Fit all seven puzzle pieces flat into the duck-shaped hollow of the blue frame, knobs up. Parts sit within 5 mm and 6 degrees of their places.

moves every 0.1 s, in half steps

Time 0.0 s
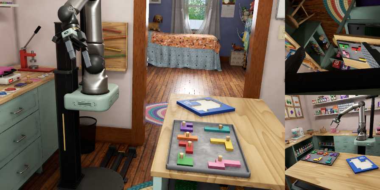C516 R439547539534578447534542584110e433474655

hold
B500495500
B500482500
B500466500
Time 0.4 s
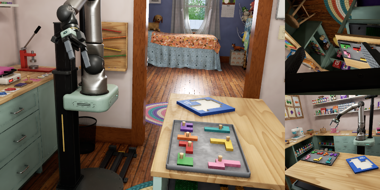C516 R439547535534578447534542584110e432474652

B500455500
B500453500
B500459500
B501472500
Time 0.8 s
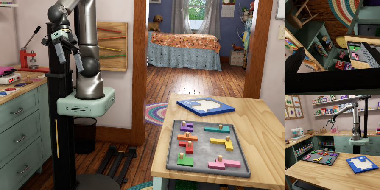C516 R435548515534578448534542584110e429474633

B501489500
hold
hold
hold
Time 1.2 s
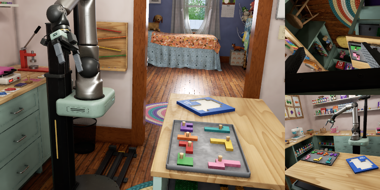C516 R436547514534578447534542584110e429474630

hold
hold
R501500498
R506502495500496503500
R516504489502490507500
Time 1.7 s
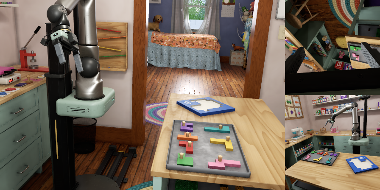C516 R437548514534579449531542585110e429474630

R527508480504484511500
R537514473507478515500
R548518466507472520500
R558522458507468525500
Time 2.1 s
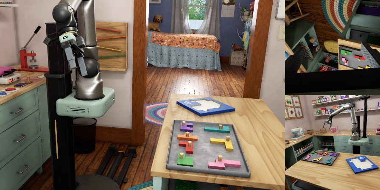C516 R446551507532585459509540591110e429475620

R569526454509464529500
R577530450508460533500e529520414
R588534448505458536500e544526413
R598536448502458541500
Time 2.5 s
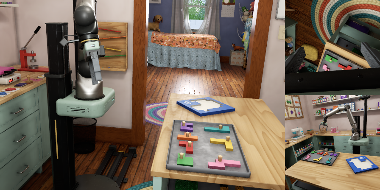C516 R464558496518594472471533590110e435479601

R604538447499458542500
R612538449496458542500
R620538452492460544500
R625534458488462543500e589558444
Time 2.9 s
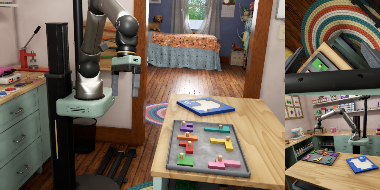C516 R489566485495595471435520574110e451490584

R627532467486466539500e589560457
R625528476483468537500e589562471
R623524484481470533500e587562483
R615518493479476529500e582558493
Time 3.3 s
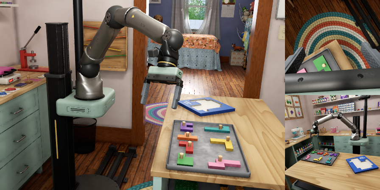C516 R517572481479587456416507554110e471504576

R603514499479480525500e572554501
R591512505483482520500e561548505
R574510507487484515500e550538507
R555506506487490510500e535528506
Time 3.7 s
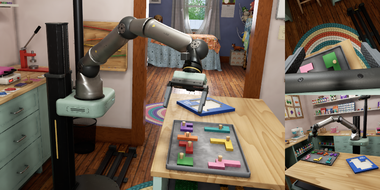C516 R535575482473578443410501543110e485514577

R534504505491494506500
R516502502496496502500
R504500501
hold
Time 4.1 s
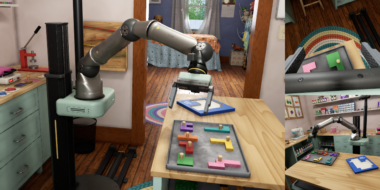C516 R539575482473575440409500541110e488517578

hold
hold
R498504499
R500514500e500516500
R500528500e500532500
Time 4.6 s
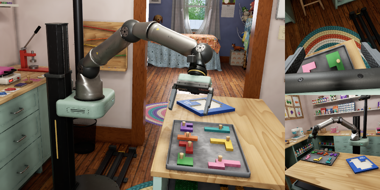C516 R539577482473575440409500541110e488518578

R500540500e500542500
R500548500e503544500
R500552500e503544500
R500550500e501544498
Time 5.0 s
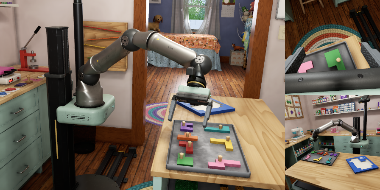C516 R539588482473575440409500541110e488527578

R497546500e500544500
R500544500e500544500
R500540500e501544498
R500542500e500544500
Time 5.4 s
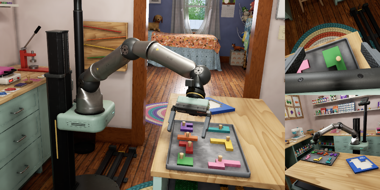C516 R538598482473575440409500541110e488537578

R500544500e500544500
R500538500e500542500
R500526500e500538500
R500512500e500522500
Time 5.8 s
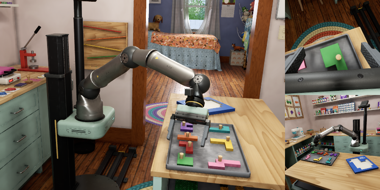C516 R539605482473575440409500541110e488546578

Re500506500
hold
hold
hold
R498506503500500500460
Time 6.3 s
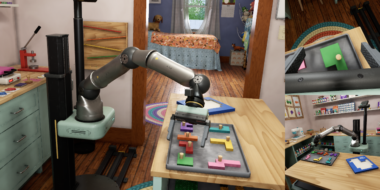C516 R539605482473575440409500541110e488547578

R492512507500500500460
R490528510500500503460
R490542510500500503470
R494550505500500500500
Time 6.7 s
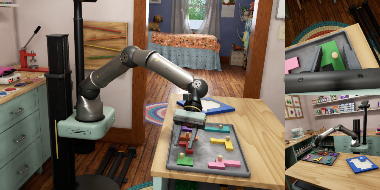C516 R537611484472575440409499541040e488546579

R496546502
R500534503
R502518501
hold
